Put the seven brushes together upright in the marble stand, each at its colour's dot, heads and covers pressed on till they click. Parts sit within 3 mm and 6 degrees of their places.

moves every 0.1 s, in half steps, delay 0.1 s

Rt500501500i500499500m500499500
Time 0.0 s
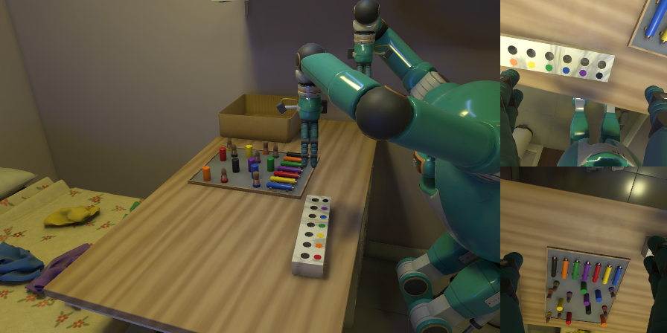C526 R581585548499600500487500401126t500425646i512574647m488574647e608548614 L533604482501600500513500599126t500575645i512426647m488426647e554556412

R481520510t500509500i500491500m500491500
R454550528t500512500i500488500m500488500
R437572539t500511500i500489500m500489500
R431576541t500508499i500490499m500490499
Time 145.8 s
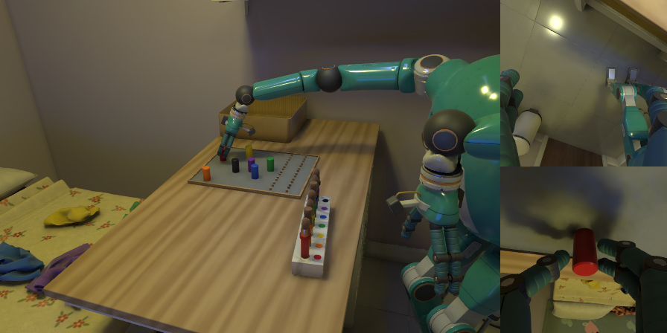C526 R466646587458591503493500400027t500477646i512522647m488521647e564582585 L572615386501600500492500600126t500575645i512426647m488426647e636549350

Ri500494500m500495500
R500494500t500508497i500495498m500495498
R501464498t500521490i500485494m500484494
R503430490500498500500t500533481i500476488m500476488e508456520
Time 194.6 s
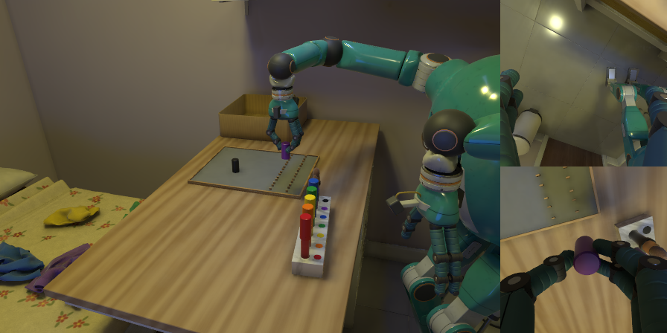C526 R521613511503600499586497449016t500484645i512517647m488516646e561557575 L572615386501600500492500600126t500575645i512426647m488426647e636549350

R552488405498488499500e484488444
R553490404498488499500e485488438
R554494406499488497500
R541494427499490497500
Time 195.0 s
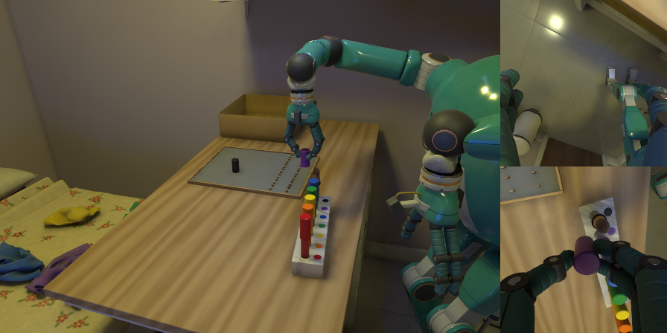C526 R534610488504600498591496458016t500484645i512517647m488516646e556554559 L572615386501600500492500600126t500575645i512426647m488426647e636549350

R519500467
R504498493
hold
hold
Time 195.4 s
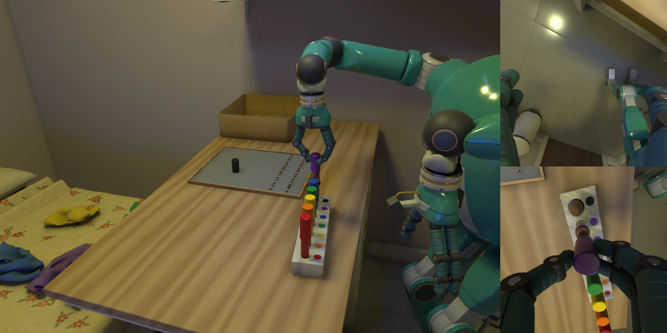C526 R537609483505600498591495460016t500484645i512517647m488516646e556554555 L572615386501600500492500600126t500575645i512426647m488426647e636549350

hold
R500514500502500501500
R501528498505500503500
R501542498
R498548499
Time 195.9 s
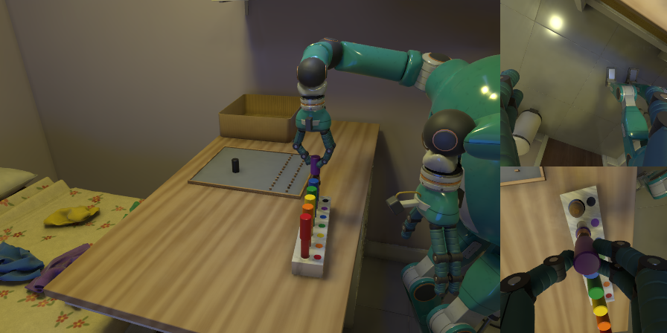C526 R537612483504600500591496460016t500484645i512517647m488516646e555555554 L572615386501600500492500600126t500575645i512426647m488426647e636549350

R499548502
R500538500
R500530500e498508499
R500526500
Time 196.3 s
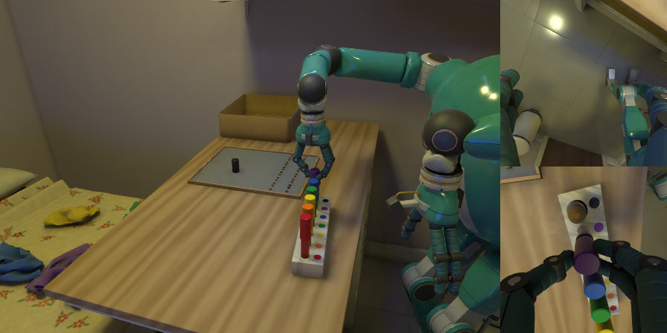C526 R537622483504600501591497460016t500484645i512517647m488516646e554561554 L572615386501600500492500600126t500575645i512426647m488426647e636549350

R500524500
R501532503t500526487i500476490m500480492
R501530503t500531483i500474489m500477490
Rt500534479i500471487m500474488
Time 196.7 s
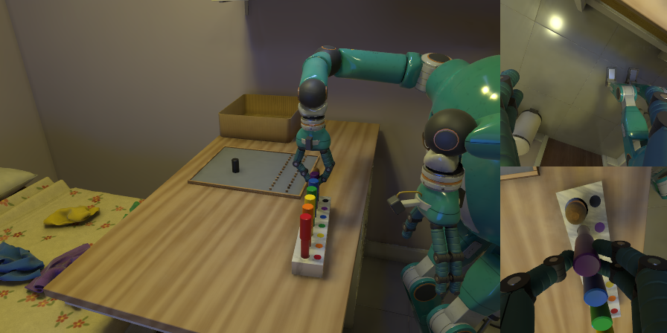C526 R537624483503600500592497460015t500484645i512517646m488516645e554561554 L572615386500600500492500600126t500575645i512426647m488426647e636549350

hold
hold
R500520504t500526486i500477491m500480492
R500514504t500509497i500492498m500493498
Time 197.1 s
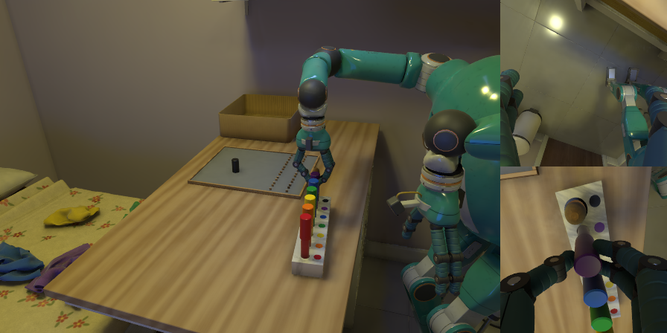C526 R537624483504600500592497460014t500485644i512517646m488516645e554561554 L572615386501600500492500600126t500575645i512426647m488426647e636549350

R499508502t500499500i500501500m500501500
R499504502t500498500i500502500m500502500
R501502503t500497500i500503500m500503500
Rt500497500i500503500m500503500
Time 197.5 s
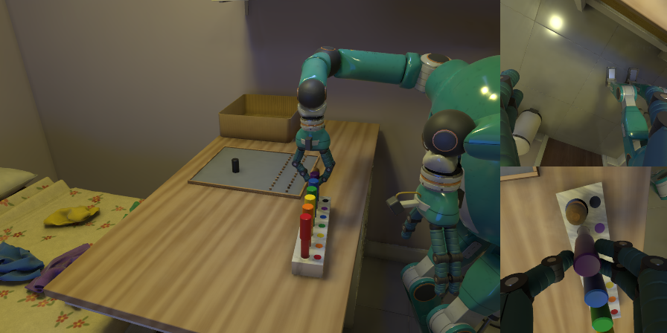C526 R537624483504600500592496460021t500482645i512520646m488519646e554561554 L572615386501600500492500600126t500575645i512426647m488426647e636550350

Rt500494500i500504500m500505500
Rt500495501m500504501
hold
hold
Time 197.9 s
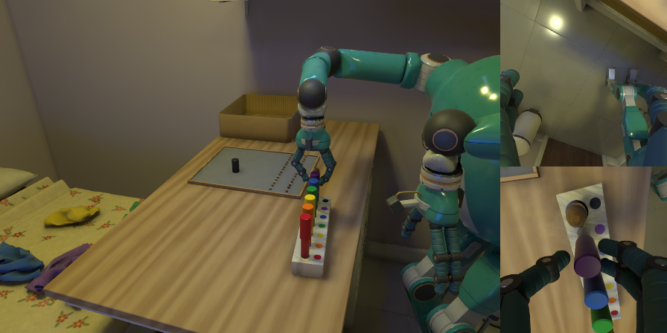C526 R537624483504600500592497460030t500476645i512524646m488523646e554561554 L572615386501600500492500600126t500575645i512426647m488426647e636549350

R500462500t500499500m500501500
R495428504500502500500t500499500
R478442529499508502500
R459482557499514502500e510490546
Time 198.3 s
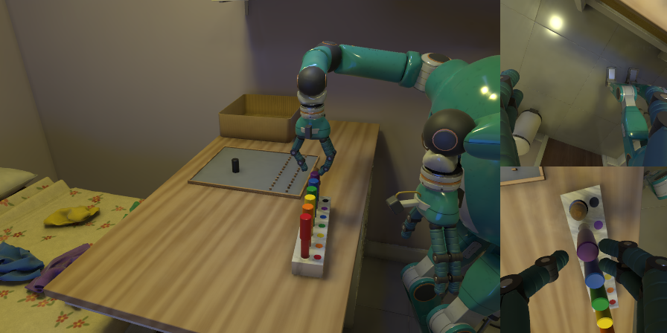C526 R536615484503600500591497459032t500475645i512524646m488524646e555558555 L572615386501600500492500600126t500575645i512426647m488426647e636549350

R447510576498520504500e511500556
R442522580498522504500e514506559
R442526580498520504500
R442530580498520504500
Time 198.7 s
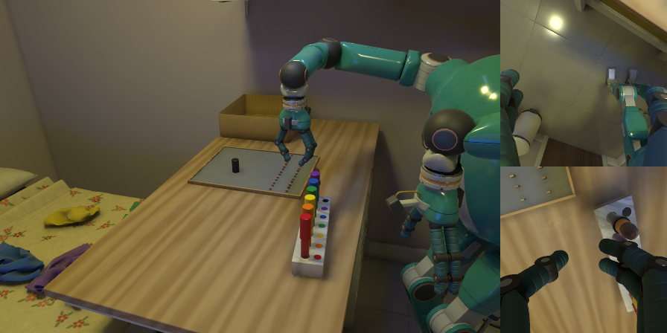C526 R522618502501600498583498444032t500475645i512524646m488524646e558558568 L572615386501600500492500600126t500575645i512426647m488426647e636549350

R442526580498520504500
R441526582498520504500
R442526580497522505500
R442528580497522505500
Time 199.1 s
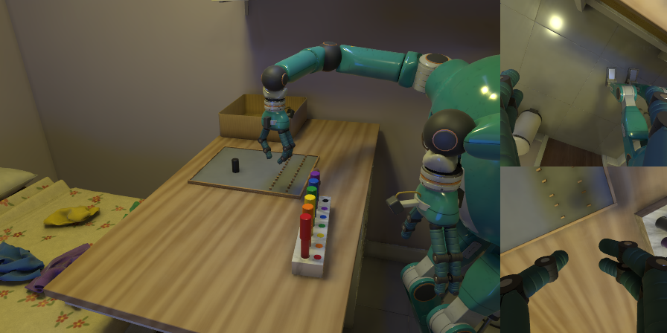C526 R511623518498600497575499434032t500475645i512524646m488524646e560561575 L572615386501600500492500600126t500575645i512426647m488426647e636549350

R442528580498520504500e508512520
R442526580498520504500e506510514
R442526580498520504500e505516512
R443528578498520504500e499520502
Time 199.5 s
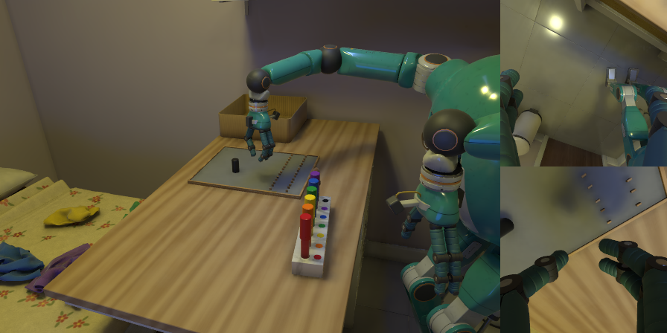C526 R498628535495600495563499423032t500475645i512524646m488524646e562564580 L572615386501600500492500600126t500575645i512426647m488426647e636549350

R443526578499522506500
R441524577499522506500
R443530578498520504500
R446524573498518504500
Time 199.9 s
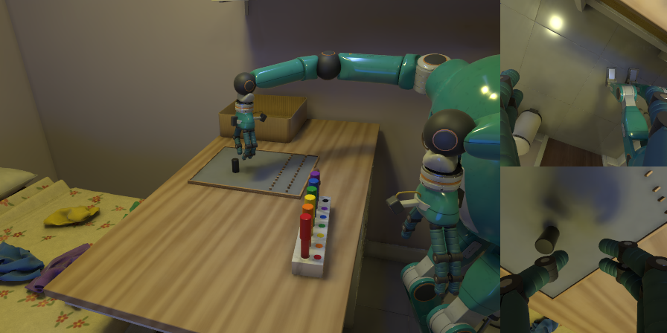C526 R485634553491599495550500414032t500475645i512524646m488524646e561569579 L572615386501600500492500600126t500575645i512426647m488426647e636549350

R467516546500512504500
R488504514
hold
hold
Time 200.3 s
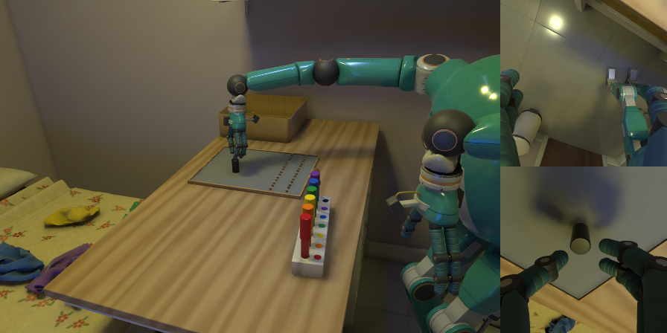C526 R479637561489599495544500410032t500475645i512524646m488524646e559573575 L572615386501600500492500600126t500575645i512426647m488426647e636549350

R497518505
R495534509t500504499i500497500m500497500
R496544507t500501500i500499500m500498500
R497542501t500506498i500496499m500496499
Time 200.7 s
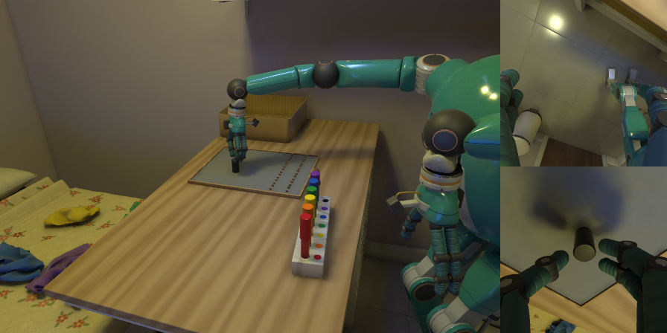C526 R478642562489599495544500410029t500477645i512523646m488523646e558575574 L572615386501600500492500600126t500575645i512426647m488426647e636549350

R500528500t500500501i500500501m500500501
R500510500m500501500
hold
Rt500499500
Rt500505499i500495499m500496500
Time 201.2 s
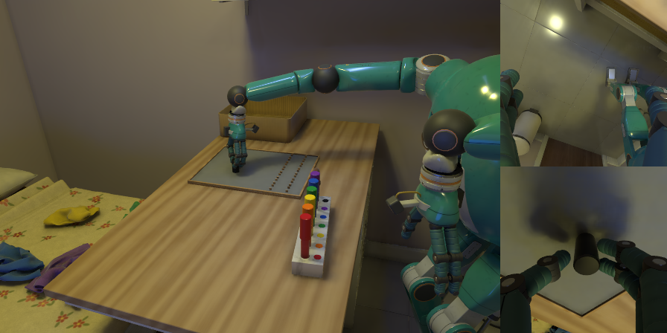C526 R478646562489599495544500410029t500477646i512522647m488522646e558579572 L572615386501600500492500600126t500575645i512426647m488426647e636549350

Ri500494499m500490500
R500502500t500505500i500494499m500494500
Rt500504500i500495500m500495500
R500494500t500501500i500499500m500499500
R501462498t500514494i500490496m500489496
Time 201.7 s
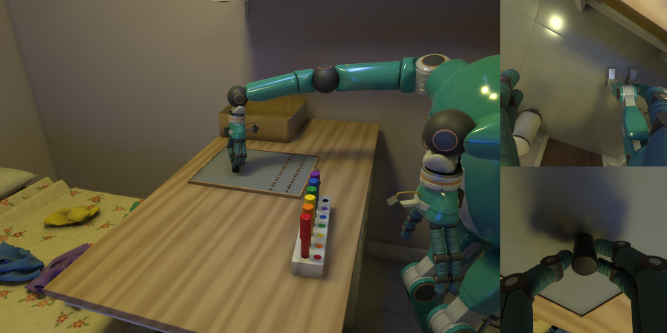C526 R478647562489599495544500410020t500481646i512518647m488517647e558579572 L572615386501600500492500600126t500575645i512426647m488426647e636549350

R505428491498498499500t500527486i500480491m500478490e503456515
R524418472498492499500t500534480i500473487m500472486e511446535
R544430451501484498500t500533480m500472486e521450545
R558440438499480497500i500473487m500471486
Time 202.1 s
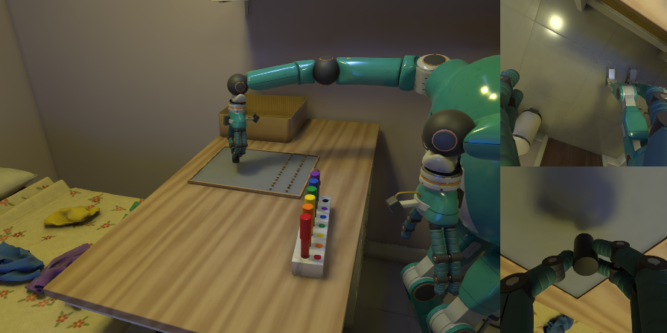C526 R480634559489599494547500412015t500484644i512516646m488516646e560571577 L572615386501600500492500600126t500575645i512426647m488426647e636549350

R562448429499478497500t500532481
R567456424499476497500
R568458423497476496500
R568462423497476496500
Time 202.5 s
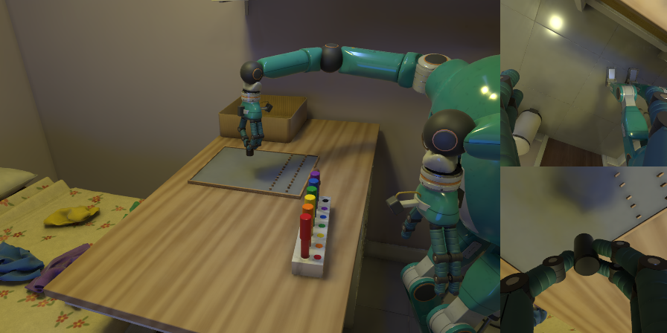C526 R494623544491599493560499420015t500484644i512516646m488516646e564563584 L572615386501600500492500600126t500575645i512426647m488426647e636549350

R569468421497476496500e503476499
R571470420500476496500e501478494
R571472420500476496500e496482486
R571476417497476496500e492482480
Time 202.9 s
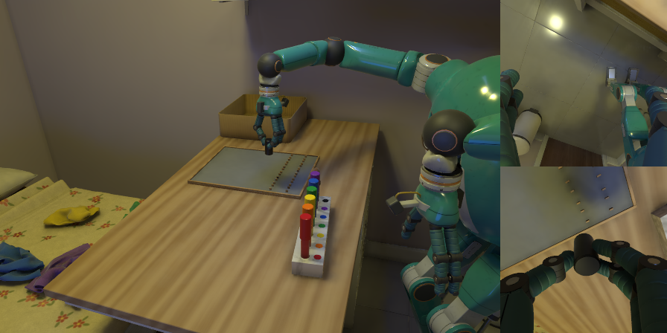C526 R512614525495599491575497434015t500484644i512516646m488516646e565557584 L572615386501600500492500600126t500575645i512426647m488426647e636549350

R572482418497476496500
R572484418499476497500
R572488418499476497500
R572492416499478497500
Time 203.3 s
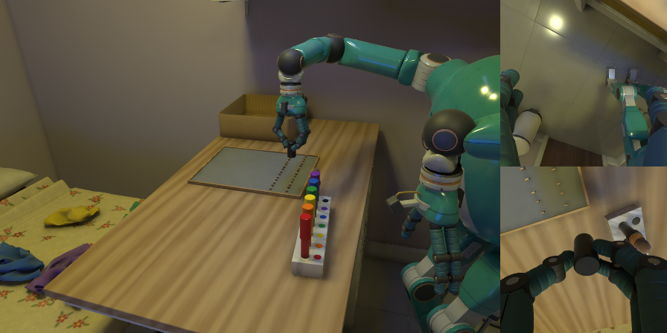C526 R528611507499599490586496449015t500484644i512516646m488515646e562555578 L572615386501600500492500600126t500575645i512426647m488426647e636549350

R568494423499480497500
R543496453499486497500
hold
R500502500
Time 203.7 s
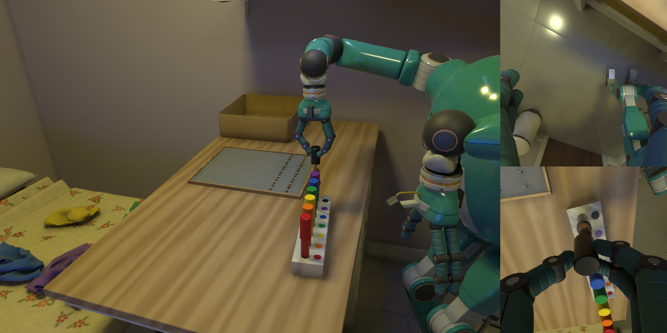C526 R539609494501599490591494459015t500484644i512516646m488515646e560555572 L572615386501600500492500600126t500575645i512426647m488426647e636549350

R497502501498500499500t500531482i500472486m500471485
R500502500
R500512500497500501500e502502505
R500526500495500502500e503504511
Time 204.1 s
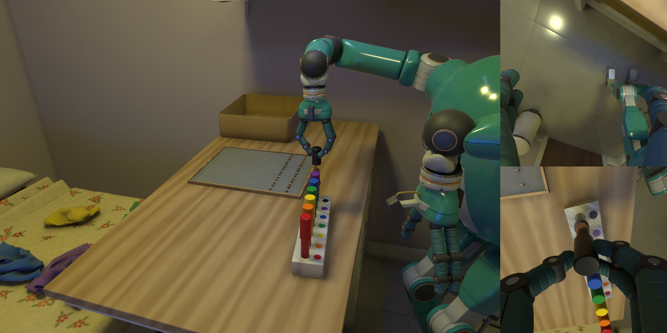C526 R539610494502599489591493460015t500484644i512516646m488515646e559555572 L572615386501600500492500600126t500575645i512426647m488426647e636549350

R499540502e500516509
R499548502
R500548500
R501538498
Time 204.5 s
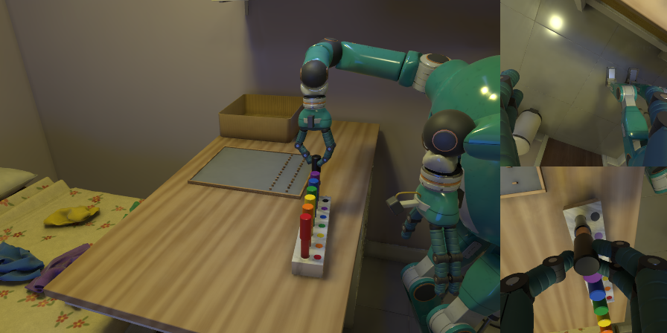C526 R539618494502599486591493460015t500484644i512516646m488515646e559559573 L572615386501600500492500600126t500575645i512426647m488426647e636550350

R500532500
R500528500
R500526500
R501532503502500501500
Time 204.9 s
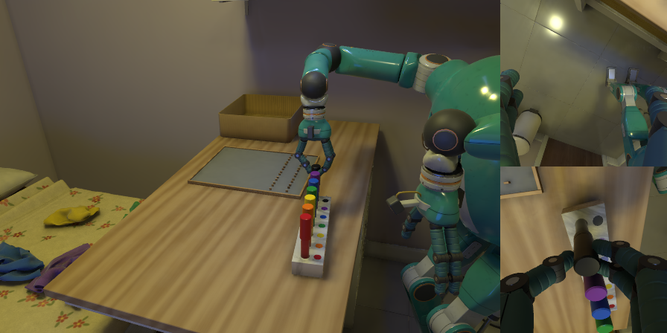C526 R539624494501599486592493460015t500484644i512516646m488515646e559562573 L572615386501600500492500600126t500575645i512426647m488426647e636550350

R500532504t500532481i500473487m500472486
hold
R500530504
hold
Rt500524488i500479492m500478491
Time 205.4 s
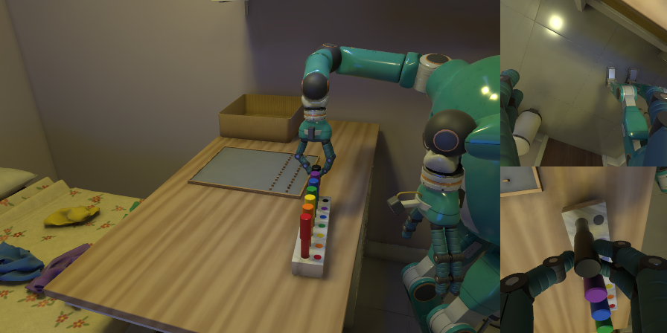C526 R539624493500599485592494460014t500485643i512517645m488516646e559562573 L572615386501600500492500600126t500575645i512426647m488426647e636550350

R500522504t500509497i500492498m500492498
R500516504t500499500i500500501m500501500
R500508504t500498500i500502500m500502500
R501502503t500497500i500503500m500502500
R500496500m500502500
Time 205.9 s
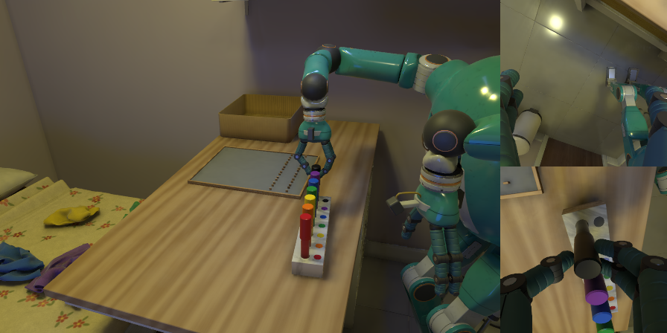C526 R539625494501599486592494460020t500482643i512519646m488518646e559563573 L572615386501600500492500600126t500575645i512426647m488426647e636550350

Rt500498500i500502500m500502500
R500498500
Rt500498501m500503500
Rt500497501i500502500m500503500
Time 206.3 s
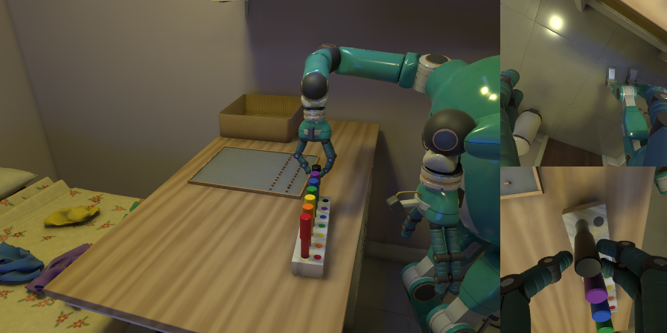C526 R539624494501599487592494460024t500480643i512521646m488520646e559562573 L572615386501600500492500600126t500575645i512426647m488426647e636550350

R500494500t500493501i500505500m500506500
R504462500t500485501i500513501m500513500
R512428499i500512501m500512500e508458502
R539424494m500509500e510454503
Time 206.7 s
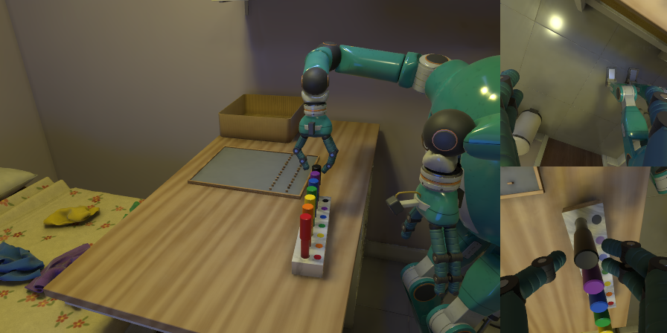C526 R540618494501599487592494460043t500470645i512529646m488530646e559561573 L572615386501600500492500600126t500575645i512426647m488426647e636550350

R571438490i500504500e510462503
R585446488i500502500e510464503
R583452489t500499500e508466497
R551472493e505478496
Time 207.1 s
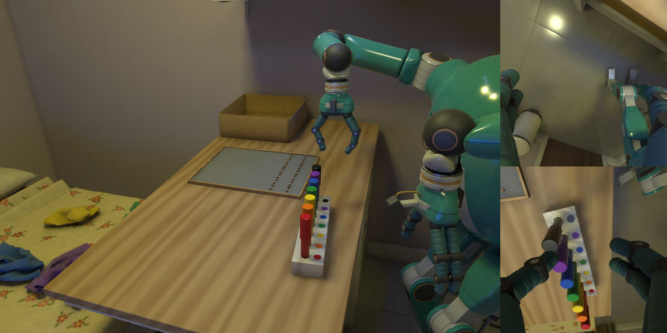C526 R555605492500599486592494460054t500464645i512535647m488535646e561551574 L572615386501600500492500600126t500575645i512426647m488426647e636549350

hold
hold
R499500502
hold
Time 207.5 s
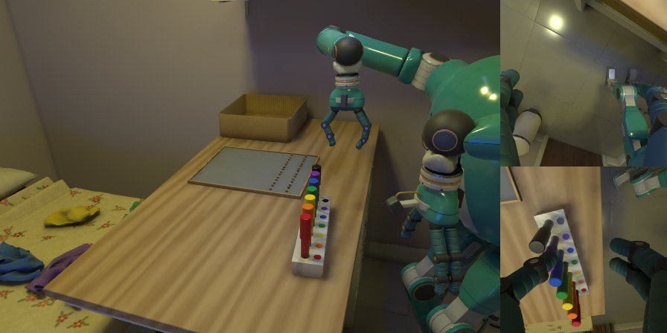C526 R559602492501599487592494460055t500464645i512535647m488535646e562548573 L572615386501600500492500600126t500575645i512426647m488426647e636550350

hold
hold
hold
hold
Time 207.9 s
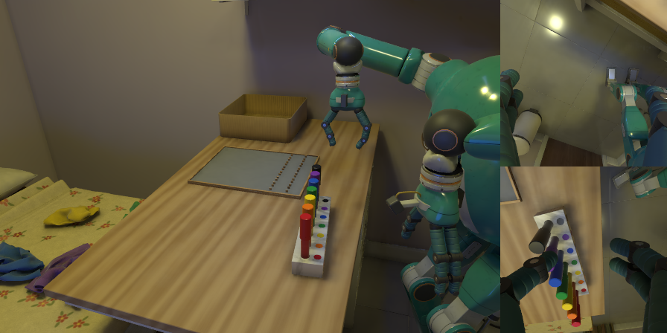C526 R559602492501599487592494460055t500464645i512535647m488535646e562548574 L572615386501600500492500600126t500575645i512426647m488426647e636550350

hold
hold
hold
hold
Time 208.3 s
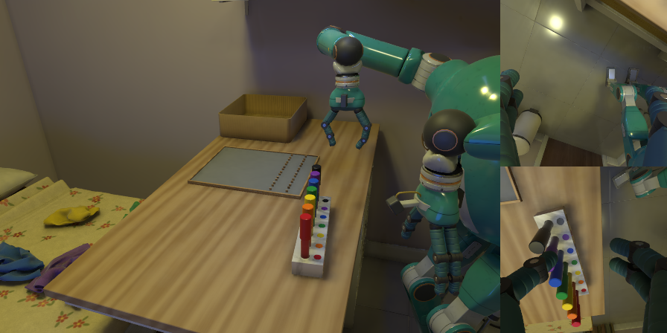C526 R559602492501599487592494460055t500464645i512535647m488535646e562548574 L572615386501600500492500600126t500575645i512426647m488426647e636550350

done
